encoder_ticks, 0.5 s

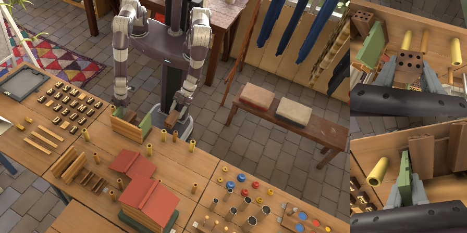R joints -21 47 28 87 -16 11 35, 465 -44 106, 14 0 -99, -2 100 -1, 18. L joints 26 16 55 120 -28 -47 1, 362 251 174, 59 -9 -80, 1 99 -11, 48. Torso joints 832. Base. Camera 1193 628 1352, -55 -25 -80, -49 87 6
1806,2580,2364,3033,1867,2178,2451,18,2344,2232,2675,3416,1732,1514,2061,48,832,0,0,2048

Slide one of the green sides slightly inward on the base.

1812,2598,2342,3035,1923,2185,2389,44,2345,2231,2676,3417,1731,1512,2060,39,832,0,0,2048
